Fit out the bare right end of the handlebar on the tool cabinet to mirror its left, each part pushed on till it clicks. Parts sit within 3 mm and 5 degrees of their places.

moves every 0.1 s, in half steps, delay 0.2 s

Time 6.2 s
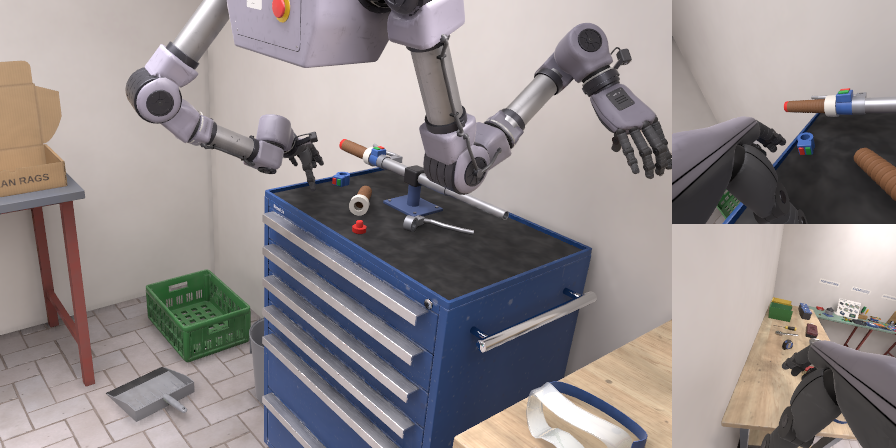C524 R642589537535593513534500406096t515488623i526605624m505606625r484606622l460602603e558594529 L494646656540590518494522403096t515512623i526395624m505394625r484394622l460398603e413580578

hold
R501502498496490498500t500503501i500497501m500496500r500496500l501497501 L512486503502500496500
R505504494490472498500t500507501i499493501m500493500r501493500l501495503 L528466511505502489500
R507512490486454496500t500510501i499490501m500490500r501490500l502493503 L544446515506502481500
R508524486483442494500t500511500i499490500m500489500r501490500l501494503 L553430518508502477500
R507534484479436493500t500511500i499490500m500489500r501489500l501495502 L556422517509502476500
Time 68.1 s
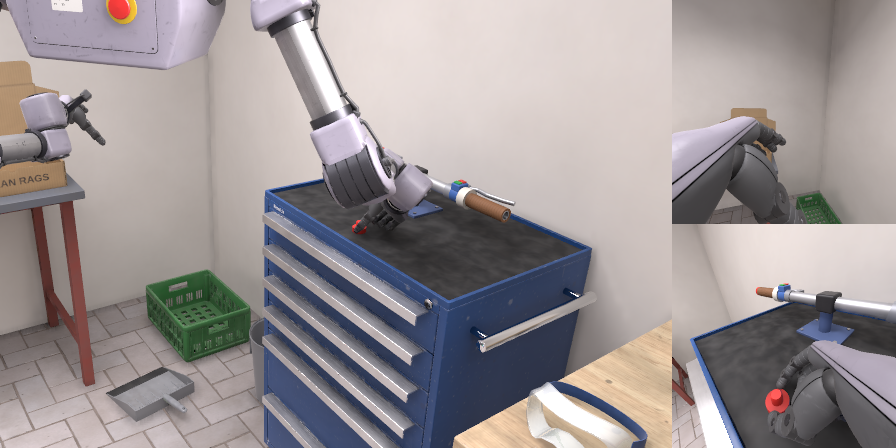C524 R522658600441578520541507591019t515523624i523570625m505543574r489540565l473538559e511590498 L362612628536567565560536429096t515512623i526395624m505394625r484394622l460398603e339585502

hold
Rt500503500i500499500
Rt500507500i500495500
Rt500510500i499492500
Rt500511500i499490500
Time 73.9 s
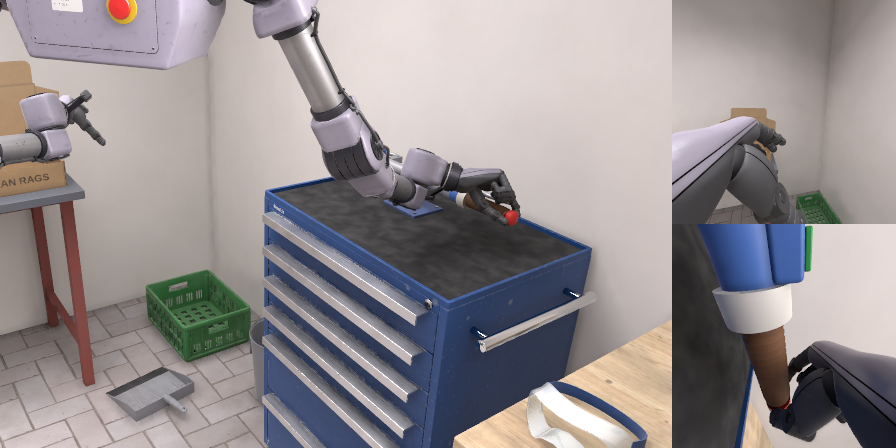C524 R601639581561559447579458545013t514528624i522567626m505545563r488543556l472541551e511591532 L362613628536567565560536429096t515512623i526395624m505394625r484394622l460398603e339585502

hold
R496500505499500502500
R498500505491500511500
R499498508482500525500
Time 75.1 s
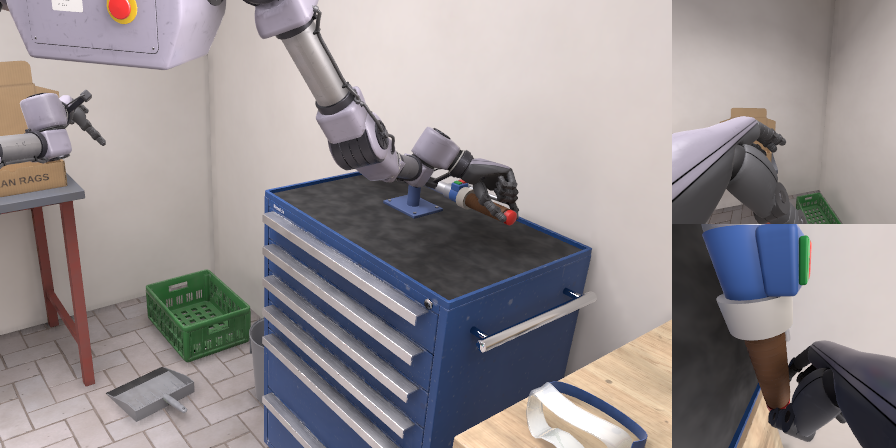C524 R601639582545561435586491550013t515527624i522567626m505545563r488543556l472541551e513589537 L362613628536567565560536429096t515512623i526395624m505394625r484394622l460398603e339585502

R483502514526498468500
R481502518522498475500
R484500521507498494500
R487498525492498518500t506537484i497463482
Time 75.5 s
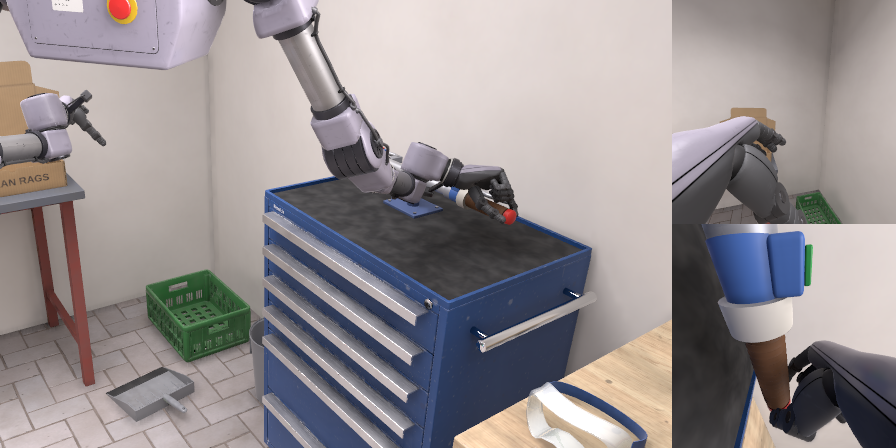C524 R600639583559559445581464547013t513528624i522567626m505545563r488543556l472541551e510591533 L362613628536567564560536429096t515512623i526395624m505394625r484394622l460398603e339585502

R488498527481498531500
R488498525478498534500
R492496523481498533500
R492498523486498526500
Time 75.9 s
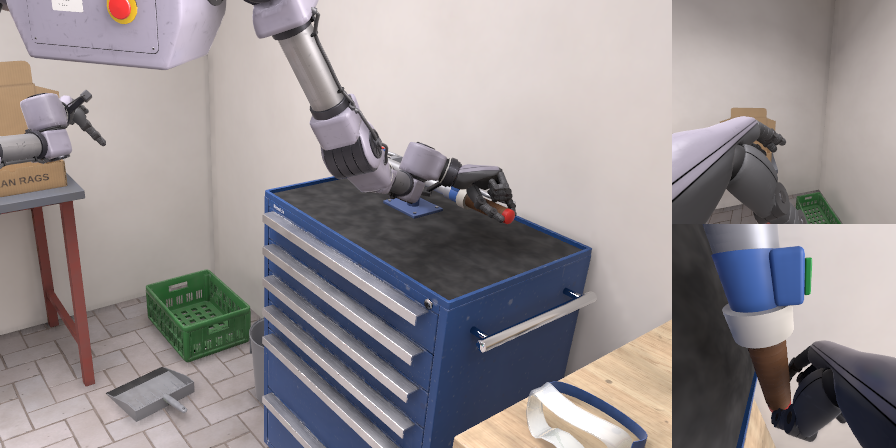C524 R600639584552561440584477549013t511528624i522567626m505545563r488543556l472541551e511590537 L362613628536567564560536429096t515512623i526395624m505394625r484394622l460398603e339585502

R493498516496498509500
R491498511507498494500
R491498511508498493500
R492498512
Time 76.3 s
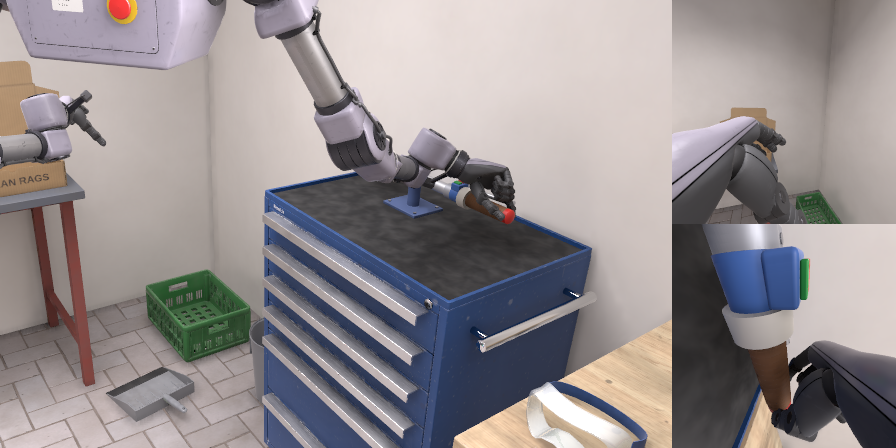C524 R600639584545562435586490550013t511528624i522567626m505545563r488543556l472541551e512589538 L362613628536567564560536429096t515512623i526395624m505394625r484394622l460398603e339585502

hold
hold
R498498505
R503500499500500500500
R504500495
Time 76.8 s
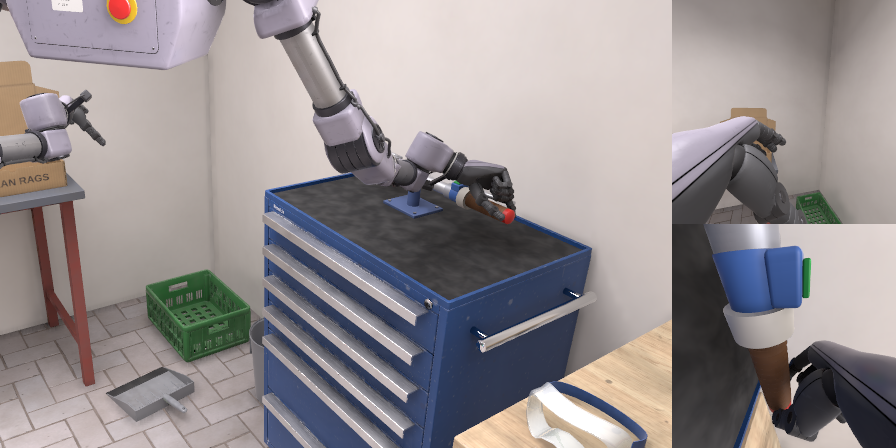C524 R600639584547562437586486550012t511529624i522567626m505545563r488543556l472541551e512589538 L362613628536567564560536429096t515512623i526395624m505394625r484394622l460398603e339585502

R504500495
hold
hold
R503500499t504519494i498480493
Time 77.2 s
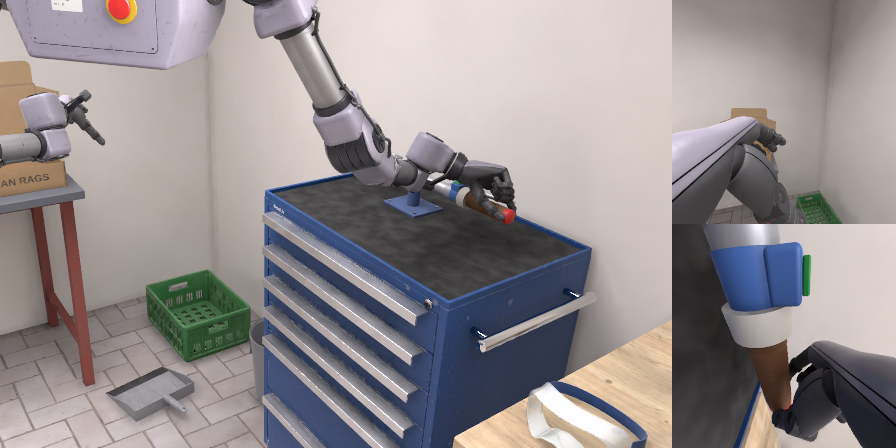C524 R600639583547562437586486549012t511529624i522567626m505545563r488543556l472541551e513589537 L362612628536567565560536429096t515512623i526395624m505394625r484394622l460398603e339585502

Rt499500500i500499500
R500498500t500499500i500501500
hold
Rt501500500i500501500
R503498499t500499500
Rt500495500i500504500m500500501
Rt502491499i501507499m500499505r500498504l500499504
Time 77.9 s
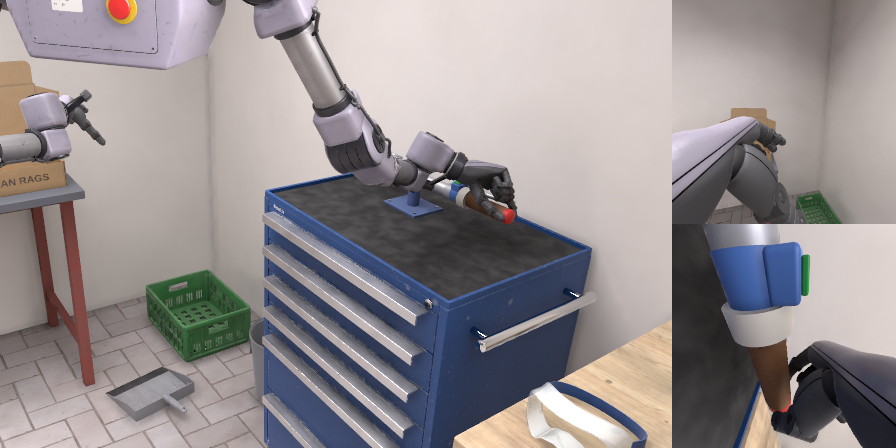C524 R600639583547562437586486550016t511526624i523570626m505545563r488543556l472541551e513589537 L362612628536567565560536429096t515512623i526395624m505394625r484394622l460398603e339585502

Rt503490500i501508499m500500506r500499505
Rt503494500i500504499m500500506r500499505l500499504
R497496501i500501500m500500506r500499505l500499504
R491478505t501500500i500499500m500499505r500499505l500499504
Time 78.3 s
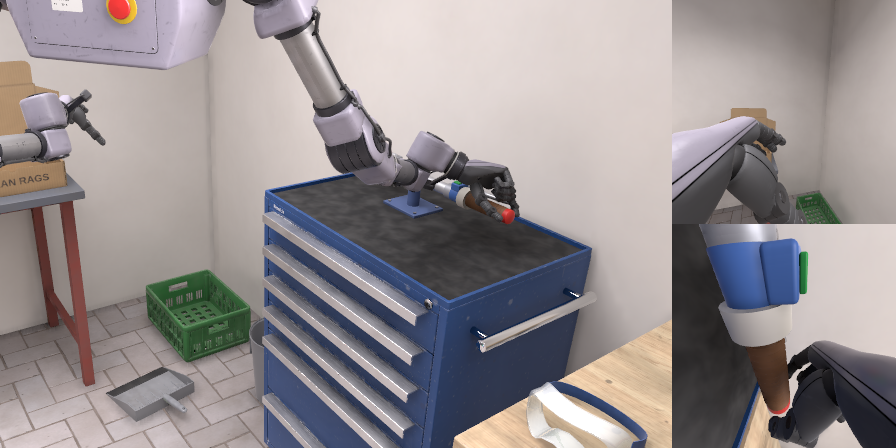C524 R600639583547562437586486550028t513517624i523577625m505544568r488542560l472540554e513589537 L362612628536567565560536429096t515512623i526395624m505394625r484394622l460398603e339585502

R482456510i500499500r500499504l500499504
R469436506i500499500m500500502l500499502
R454426494r500499501l500499501
R444428479
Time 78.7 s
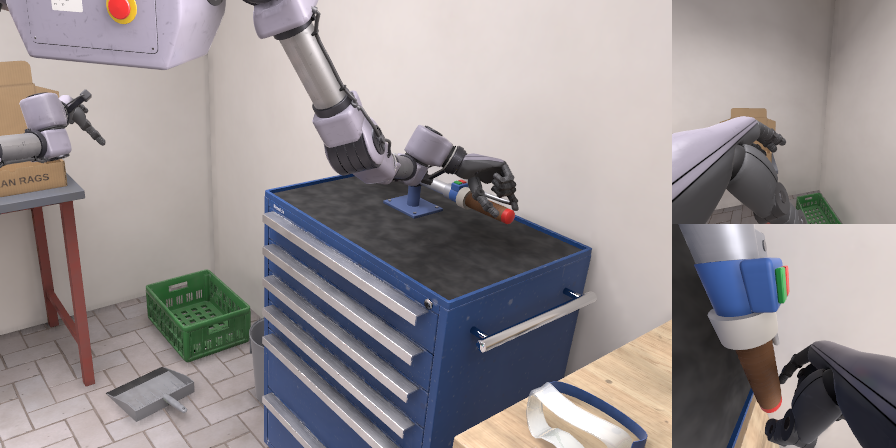C524 R598633585547562437586486550029t514516624i523577625m505543574r489541565l473538559e512590534 L362612628536567565560536429096t515512623i526395624m505394625r484394622l460398603e339585502

R443440470
R447454467
R451464467
R460476471
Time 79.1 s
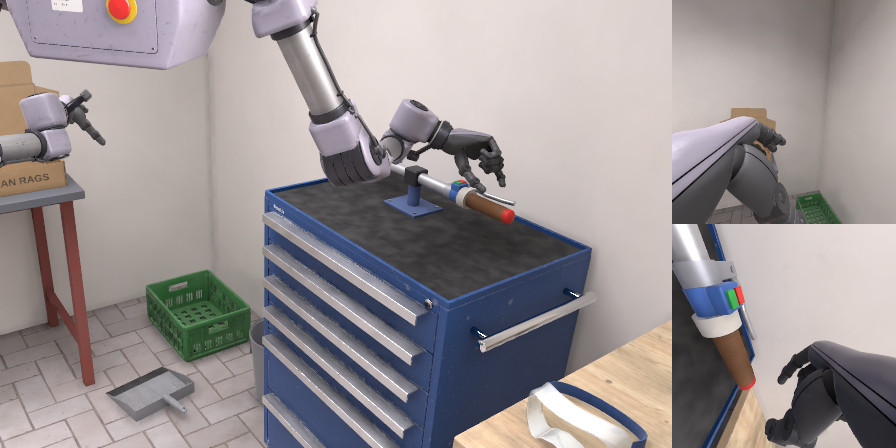C524 R587619580547562437585486550029t514516624i523576625m505544574r489540566l473538559e510593523 L362612628536567565560536429096t515512623i526395624m505394625r484394622l460398603e339585502

R471482478
R485492489
R495498496
hold
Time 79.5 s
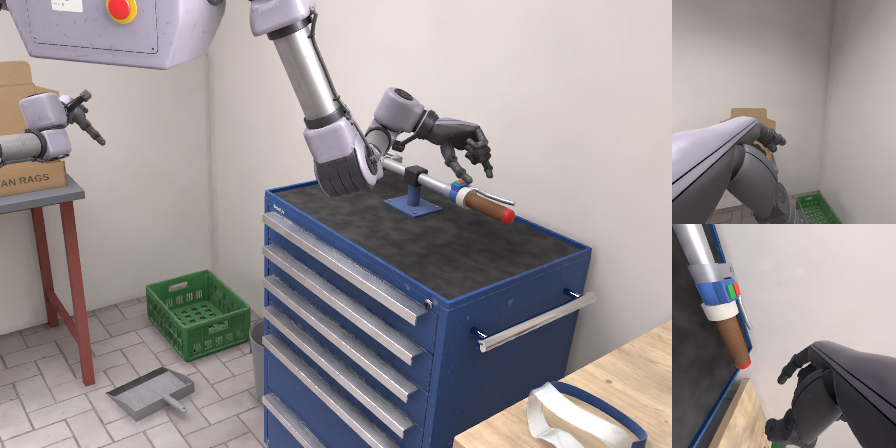C524 R579614575547562437585486550029t514516624i523576625m505544574r489540566l473538559e508594518 L362612628536567565560536429096t515512623i526395624m505394625r484394622l460398603e339585502

hold
hold
hold
hold
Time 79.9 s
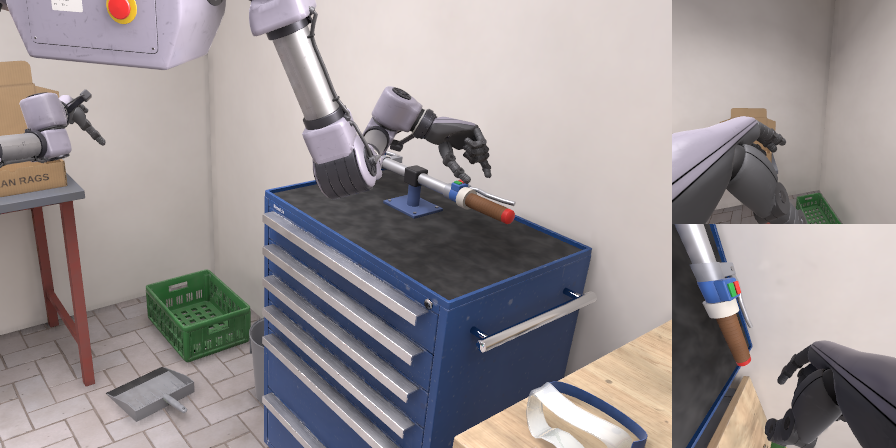C524 R579614575547562437586486550029t514516624i523576625m505544574r489540566l473538559e508594518 L362612628536567565560536429096t515512623i526395624m505394625r484394622l460398603e339585502

hold
hold
hold
hold
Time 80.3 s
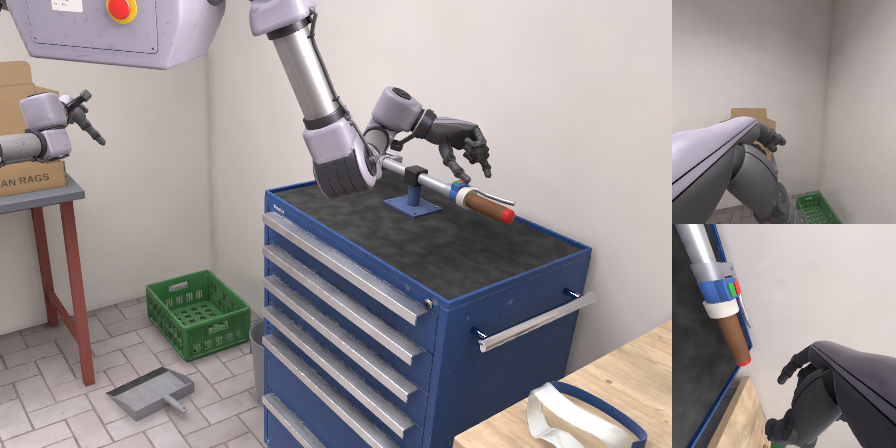C524 R579614575547562437586486550029t514516624i523576625m505544574r489540566l473538559e508594518 L362612628536567565560536429096t515512623i526395624m505394625r484394622l460398603e339585502

done
